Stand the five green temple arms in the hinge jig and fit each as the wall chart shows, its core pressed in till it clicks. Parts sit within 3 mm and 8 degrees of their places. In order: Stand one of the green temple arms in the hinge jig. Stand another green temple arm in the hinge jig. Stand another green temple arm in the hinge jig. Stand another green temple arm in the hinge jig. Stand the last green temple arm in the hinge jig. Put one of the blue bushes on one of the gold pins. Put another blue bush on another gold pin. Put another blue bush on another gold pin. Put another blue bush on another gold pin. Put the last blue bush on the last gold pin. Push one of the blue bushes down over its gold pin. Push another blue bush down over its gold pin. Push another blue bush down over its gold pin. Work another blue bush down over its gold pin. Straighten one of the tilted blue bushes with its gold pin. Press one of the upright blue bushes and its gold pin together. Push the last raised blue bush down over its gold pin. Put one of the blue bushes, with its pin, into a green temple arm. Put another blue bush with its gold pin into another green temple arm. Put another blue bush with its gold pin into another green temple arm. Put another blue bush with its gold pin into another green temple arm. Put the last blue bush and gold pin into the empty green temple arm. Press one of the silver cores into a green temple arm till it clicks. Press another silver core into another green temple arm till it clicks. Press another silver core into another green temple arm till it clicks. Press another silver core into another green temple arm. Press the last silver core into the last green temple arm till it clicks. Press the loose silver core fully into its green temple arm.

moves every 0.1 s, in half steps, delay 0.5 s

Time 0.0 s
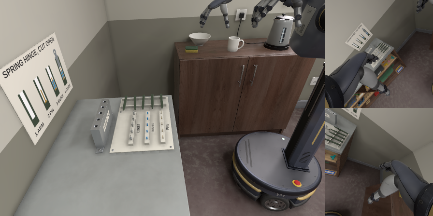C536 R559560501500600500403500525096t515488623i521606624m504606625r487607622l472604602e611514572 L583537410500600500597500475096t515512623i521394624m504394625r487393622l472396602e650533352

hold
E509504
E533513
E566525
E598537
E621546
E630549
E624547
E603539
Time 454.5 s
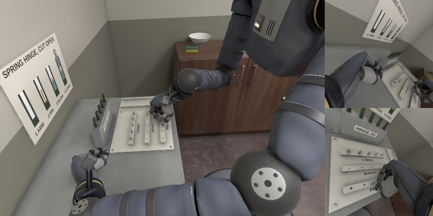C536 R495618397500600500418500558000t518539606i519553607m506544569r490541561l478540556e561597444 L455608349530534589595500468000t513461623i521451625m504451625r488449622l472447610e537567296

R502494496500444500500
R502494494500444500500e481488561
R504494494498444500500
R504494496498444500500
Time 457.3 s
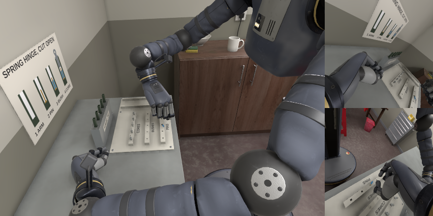C536 R498610392500600500569500428005t517533607i518562608m507543574r490540566l478539559e518568475 L455608349530534589595500468000t513460623i521451625m504451625r488449622l472447610e537567296

R500508498510444495500e469470442
R502510498512446495500e463452444
R500510498512446497500e461440442
R500510498512446495500e469440440
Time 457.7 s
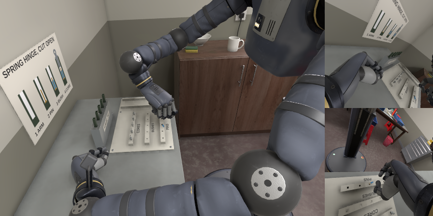C536 R498611392501600503593500464005t517533607i518562608m506543574r490540566l478539559e512565465 L455608349530534589595500468000t513460623i521451625m504451625r488449622l472447610e537567296

R500512500512452495500e481456441
R502512500510458497500e493478448
R502514500506470498500
R500516500504484498500
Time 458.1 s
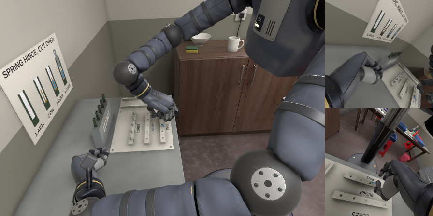C536 R498613392501599511600499500005t517533607i518562608m506543574r490540566l478539559e504555452 L455608349530534589595500468000t513460623i521451625m504451625r488449622l472447610e537567296

R500514500502494500500
R502510500
hold
R500500500
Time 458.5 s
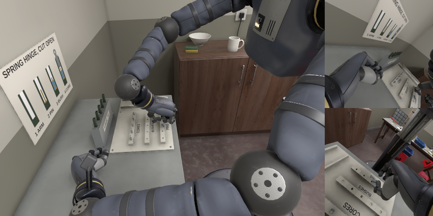C536 R498616392499598518595495531005t517533607i518562608m506543574r490540566l478539559e502549441 L455608349530534589595500468000t514460623i521451625m504451625r488449622l472447610e537567296

Li500499500
hold
hold
R500506500
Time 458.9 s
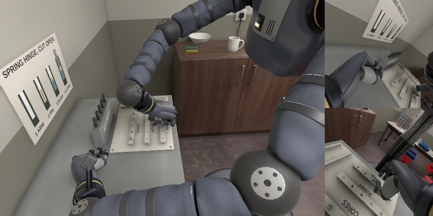C536 R498618392499598519594494533005t517533607i518562608m507543574r490540566l478539559e503550440 L455608349530534589595500468000t514460623i521451625m504451625r488449622l472447610e537567296

R500514500
R500518500
R500518500
R502514500
R502508500
Li501498500
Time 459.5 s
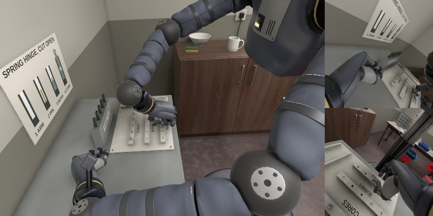C536 R498620392499598519594495533005t517533607i518562608m506543574r490540566l478539559e503551439 L455608349530534589595500468000t513460623i521452625m504451625r488449622l472447610e537567296

hold
R500500500
hold
hold
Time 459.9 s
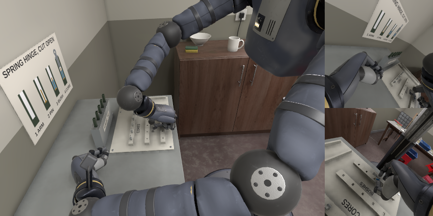C536 R498622392499598519594495533005t517533607i518562608m506543574r490540566l478539559e504552438 L455608349530534589595500468000t513460623i521452625m504451625r488449622l472447610e537567296

hold
R500502500
hold
R500504500
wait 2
Li500498500
R500502502
hold
Rt500499501
Rt500503501i501496500 Li500498500
Rt500504501i501495500
hold
Rt500502500i500495500
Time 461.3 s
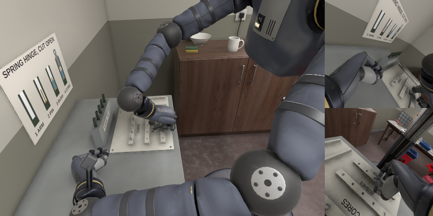C536 R498623392499598519594495533004t518533606i518562608m507543574r490540566l478539559e504552438 L455608349530534589595500468000t513460623i521452625m504451625r488449622l472447610e537567296

Ri500495500
Rt500501500i501495499
R502500500t500502501
Rt500503501i500498500
R500502500t500500499i500499499
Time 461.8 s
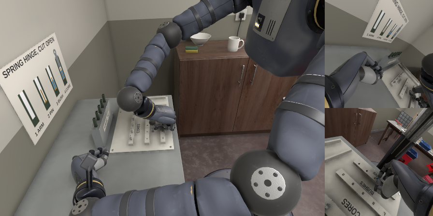C536 R497623392499598519594495533000t518537606i519557608m506543574r490540566l478539559e504552438 L455608349530534589595500468000t513460623i521452625m504451625r488449622l472447610e537567296

Rt500502498i501496498m500500498r500500498l501500498 Lt501498499
Ri501496497m500500497r500500497 Li500498500
Ri500496498m500500497r500500497l501500497
Ri500496498m500500497r500500497
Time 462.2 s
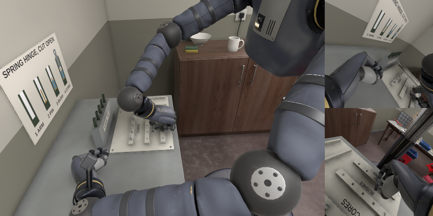C536 R498623392499598519594495533000t518539607i519553609m507543574r490540566l478539559e504552438 L455608349530534589595500468000t513460623i521452625m504451625r488449622l472447610e537567296

Rm500500497r500500497l500500498 Li501497500
Rm500500497r500500497l500500498
hold
Rm500500497r500501498l500501498
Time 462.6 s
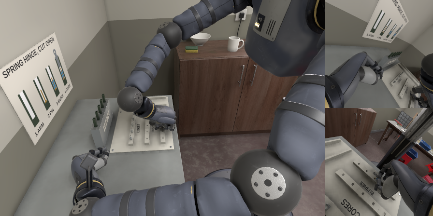C536 R498623392499598519594495533000t518538606i519552608m507543571r490540563l479539557e504552438 L455608349530534589595500468000t513461623i521452625m504451625r488449622l472447610e537567296

R500500500
R500498500
R500496500m500501498r499501499l500501499 Lt501497500
R500492500
R500488502r499501499
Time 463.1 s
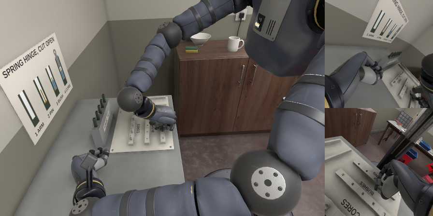C536 R498623392499598519594495533000t518538606i519552608m507543567r491540559l479540554e504552438 L455608349530534589595500468000t513461623i522452625m504451625r488449622l472447610e537567296

R500484502t500502499i500498499m500500501r500501500l500500501 Li500498500
R500482500m500500502r500500501 Li500498500
R500480500m500500503r500500502l501499502
R500480500e490480505
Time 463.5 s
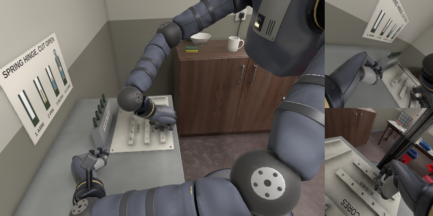C536 R498622392499598519594495533000t518538606i519552608m507544564r490541558l478541552e504552438 L455608349530534589595500468000t513461623i522452625m504451625r488449622l472447610e537567296

R500484500e490476503
R500488500e492482500
hold
hold
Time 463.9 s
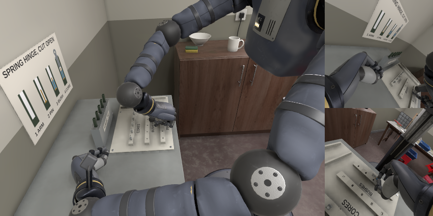C536 R498618392499598519594495533000t518538606i519552608m507544566r490542559l478541553e503551440 L455608349530534589595500468000t513460623i521452625m504451625r488449622l472447610e537567296

hold
hold
hold
hold
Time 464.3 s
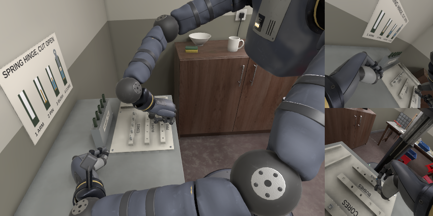C536 R498616392499598519594495533000t518538606i519552608m507544567r490542560l479540554e501547440 L455608349530534589595500468000t513460623i521452625m504451625r488449622l472447610e537567296

hold
hold
hold
hold
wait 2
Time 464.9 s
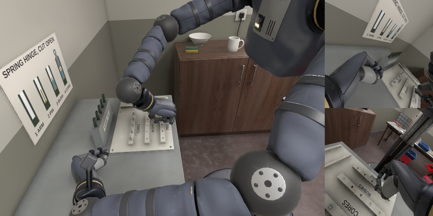C536 R498616392499598519594495533000t518538606i519552608m507544567r490542560l479540554e501547440 L455608349530534589595500468000t513460623i521452625m504451625r488449622l472447610e537567296

hold
hold
hold
hold
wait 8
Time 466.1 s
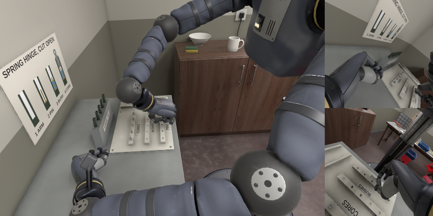C536 R498616392499598519594495533000t518538606i519552608m507544567r490542560l479540554e501547440 L455608349530534589595500468000t513460623i521452625m504451625r488449622l472447610e537567296

hold
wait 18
R500498500498504500500
R500496502496512500500
R498494504494520502500
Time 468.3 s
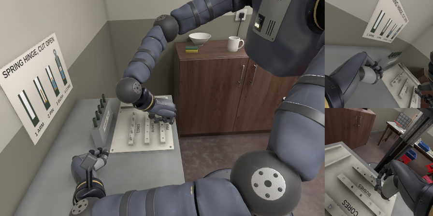C536 R498616392499598519594495533000t518538606i519552608m507544567r490542560l479540554e501547440 L455608349530534589595500468000t513460623i521452625m504451625r488449622l472447610e537567296

R498494504492528502500
R498492504490532503500
R498492504488534503500
R496490502488536503500
R496490504490536503500
R498492504490534503500e505500550
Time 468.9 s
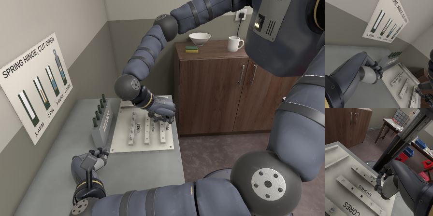C536 R497615392500599515597497523000t518538606i519552608m507544567r490542560l479540554e501547446 L455608349530534589595500468000t513460623i521452625m504451625r488449622l472447610e537567296

R500492504488534503500e507500552
R498492504488536503500e511502553
R498494504488534505500
R500494504488534509500
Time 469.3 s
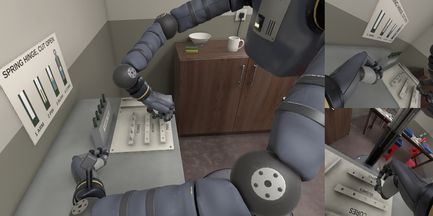C536 R497613393501600507600499496000t518538606i519552608m507544567r490542560l479540554e502549457 L455608349530534589595500468000t513460623i521452625m504451625r488449622l472447610e537567296

R500494504488534509500
R500496502488534509500
R500496502488534509500
R500496504488532509500
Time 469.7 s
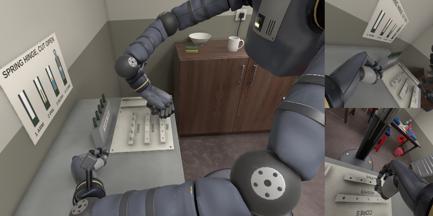C536 R496611393498600498594501467000t518538606i519552608m507544567r490542560l479540554e504549468 L455608349530534589595500468000t513460623i521452625m504451625r488449622l472447610e537567296

R500494504489532511500
R500496502489534511500
R500496502488534509500 Li500498500
R500494502488532509500e522498539
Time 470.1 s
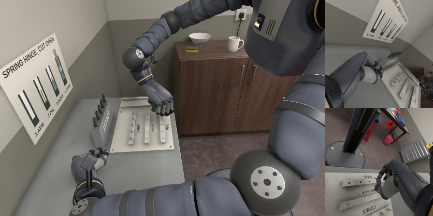C536 R496610393491599492584503446000t518538606i519552608m507544567r490542560l479540554e508550480 L455608349530534589595500468000t513460623i521451625m504451625r488449622l472447610e537567296

R500496502489532511500
R500498502489530513500
R502500502489526515500
R504500502487520521500
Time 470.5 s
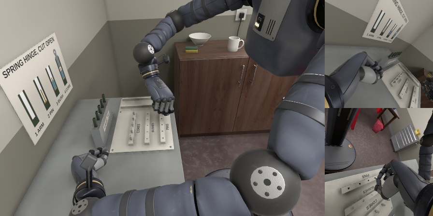C536 R495609394481597487567503426000t518538606i519552608m507544567r490542560l479540554e514551490 L455608349530534589595500468000t513460623i521451625m504451625r488449622l472447610e537567296

R504502502488514529500
R502504502488510533500
R502506500488508533500
R502506500488506535500
